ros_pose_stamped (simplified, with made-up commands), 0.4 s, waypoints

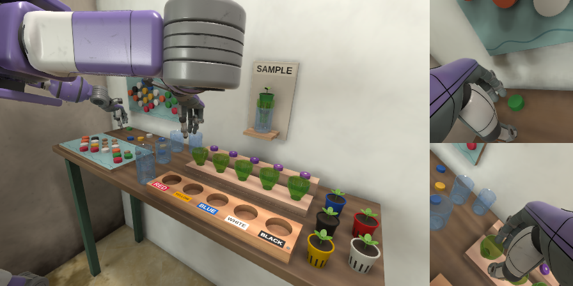R 409 -327 967, 0 -1 -100, 100 0 0, 32, tips 15 23 124, 23 71 126, 6 70 125, -10 40 66. L 711 196 844, 22 -6 -97, -90 -40 -18, 49, tips 15 -15 125, 24 -78 125, 6 -78 125, -10 -40 66. Base. Camera -195 -610 1189, 89 29 -36, 32 -95 4
right_pose: {position: {x: 0.4088, y: -0.3270, z: 0.9674}, orientation: {x: 0.706, y: 0.708, z: -0.002, w: 0.003}}
right_gripper: {position: 0.0321}
right_thumb: {thumb_x: 0.0154, thumb_y: 0.0233, thumb_z: 0.1245}
right_index: {index_x: 0.0233, index_y: 0.0706, index_z: 0.1256}
right_middle: {middle_x: 0.0063, middle_y: 0.0704, middle_z: 0.1252}
right_ring: {ring_x: -0.0100, ring_y: 0.0399, ring_z: 0.0662}
left_pose: {position: {x: 0.7105, y: 0.1959, z: 0.8444}, orientation: {x: -0.829, y: 0.547, z: -0.110, w: 0.034}}
left_gripper: {position: 0.0485}
left_thumb: {thumb_x: 0.0155, thumb_y: -0.0148, thumb_z: 0.1247}
left_index: {index_x: 0.0238, index_y: -0.0782, index_z: 0.1251}
left_middle: {middle_x: 0.0062, middle_y: -0.0784, middle_z: 0.1252}
left_ring: {ring_x: -0.0100, ring_y: -0.0399, ring_z: 0.0658}
base: {forward: 0.0000, left: 0.0000, turn_left: 0.000}

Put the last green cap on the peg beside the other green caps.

right_pose: {position: {x: 0.4087, y: -0.3270, z: 0.9672}, orientation: {x: 0.706, y: 0.709, z: -0.002, w: 0.002}}
right_gripper: {position: 0.0323}
right_thumb: {thumb_x: 0.0157, thumb_y: 0.0231, thumb_z: 0.1248}
right_index: {index_x: 0.0233, index_y: 0.0705, index_z: 0.1257}
right_ring: {ring_x: -0.0099, ring_y: 0.0399, ring_z: 0.0658}
left_pose: {position: {x: 0.7394, y: 0.1874, z: 0.8330}, orientation: {x: -0.834, y: 0.535, z: -0.131, w: 0.041}}
left_gripper: {position: 0.0488}
left_thumb: {thumb_x: 0.0156, thumb_y: -0.0142, thumb_z: 0.1245}
left_middle: {middle_x: 0.0062, middle_y: -0.0786, middle_z: 0.1245}
left_ring: {ring_x: -0.0100, ring_y: -0.0399, ring_z: 0.0659}
base: {forward: 0.0000, left: -0.0001, turn_left: 0.000}
